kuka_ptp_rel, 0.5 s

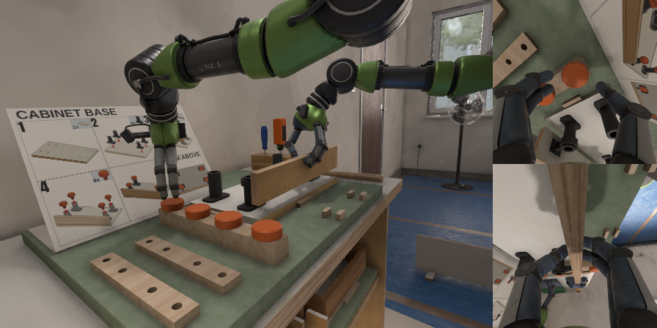R joints -18 -1 99 12 -54 -157, 495 -1 951, -6 46 -89, -100 -3 5, 12, tips 0 -15 144, 12 14 146, -12 14 146. L joints 11 26 63 31 -66 123, 659 281 932, -3 2 -100, 77 -64 -4, 63, tips 0 41 145, 12 -40 146, -12 -40 147. Torso joints 782. Base. Camera 168 610 1077, 63 -75 -18, -77 -64 -6

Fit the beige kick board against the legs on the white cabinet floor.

R: PTP_REL {A1 -0.04, A2 0.16, A3 -3.88, A4 0.64, A5 3.63, A6 -1.02}
R: GRIP(0.0)
L: GRIP(64.0)
